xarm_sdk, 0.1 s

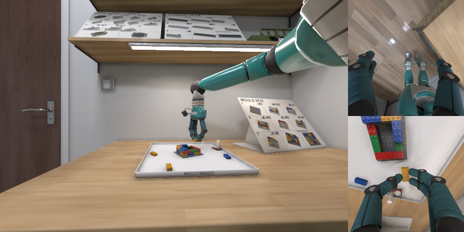R 462 -540 59, 1 -1 -100, 93 -35 1, 12, tips 0 -16 145, 12 13 146, -12 14 147. L 470 156 219, 0 0 -100, 0 -100 0, 126, tips 0 75 145, 12 -74 147, -12 -74 147. Base. Head -46 0. Camera 158 -64 162, 70 -72 0, -72 -70 0
right.set_servo_cartesian([461.7, -539.8, 58.7, 179.2, 0.1, 69.2])
right.set_gripper_position(81)
right.move_thumb(0.0, -15.6, 144.9)
right.move_index(11.5, 13.4, 146.5)
right.move_middle(-11.5, 13.5, 146.6)
left.set_servo_cartesian([469.8, 155.7, 219.3, 180.0, 0.0, 0.0])
left.set_gripper_position(850)
left.move_thumb(0.0, 75.1, 145.4)
left.move_index(11.5, -74.1, 146.5)
left.move_middle(-11.5, -74.1, 146.5)
base.move(0.0, 0.0, 0.0)
head.move(-45.8, -0.1)

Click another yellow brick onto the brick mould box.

right.set_servo_cartesian([467.9, -503.1, 57.7, 179.6, -0.2, 69.4])
right.set_gripper_position(0)
right.move_thumb(0.0, -9.4, 142.5)
right.move_index(11.5, 9.3, 145.2)
right.move_middle(-11.5, 9.3, 145.3)
left.set_servo_cartesian([470.0, 155.7, 219.1, 180.0, 0.0, 0.1])
head.move(-45.7, -0.1)
